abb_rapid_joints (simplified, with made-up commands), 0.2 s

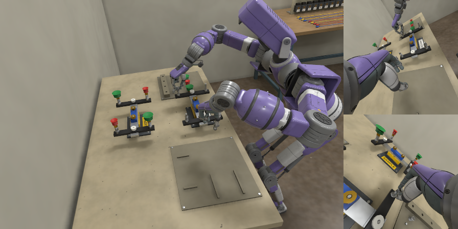R joints 139 54 -100 110 68 -65 51, 579 -186 123, 7 -5 -100, 98 18 6, 5, tips 15 32 124, 16 59 126, 7 45 63, -10 43 56. L joints 135 65 -81 94 118 -79 -35, 506 247 196, 0 0 -100, -38 93 0, 42, tips 15 -18 124, 24 -75 126, 6 -75 125, -10 -40 66. Torso joints 345. Base. Camera 706 982 825, -5 -80 -60, -99 13 -9
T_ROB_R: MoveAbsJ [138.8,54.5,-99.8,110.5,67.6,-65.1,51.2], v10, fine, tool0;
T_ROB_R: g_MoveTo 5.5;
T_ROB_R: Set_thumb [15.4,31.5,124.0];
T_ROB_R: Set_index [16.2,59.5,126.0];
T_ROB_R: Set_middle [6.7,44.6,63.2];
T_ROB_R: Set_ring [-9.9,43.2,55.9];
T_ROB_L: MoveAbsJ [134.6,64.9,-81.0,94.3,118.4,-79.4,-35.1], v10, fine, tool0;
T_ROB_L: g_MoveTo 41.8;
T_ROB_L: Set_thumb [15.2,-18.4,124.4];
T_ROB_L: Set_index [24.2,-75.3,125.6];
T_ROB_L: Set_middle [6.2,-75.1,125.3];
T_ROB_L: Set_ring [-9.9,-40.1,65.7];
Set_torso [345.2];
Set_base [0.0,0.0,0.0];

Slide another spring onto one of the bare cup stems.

T_ROB_R: MoveAbsJ [138.1,54.6,-100.0,110.7,66.6,-64.6,51.6], v40, fine, tool0;
T_ROB_R: g_MoveTo 0.0;
T_ROB_R: Set_thumb [17.4,39.5,122.0];
T_ROB_R: Set_index [17.5,49.8,123.0];
T_ROB_R: Set_middle [6.7,44.7,63.2];
T_ROB_R: Set_ring [-9.9,43.3,56.0];
T_ROB_L: g_MoveTo 41.6;
T_ROB_L: Set_thumb [15.1,-18.6,124.3];
T_ROB_L: Set_index [24.2,-75.2,125.6];
T_ROB_L: Set_middle [6.1,-74.9,125.4];
T_ROB_L: Set_ring [-9.9,-39.9,65.7];
Set_base [-0.2,0.1,0.0];
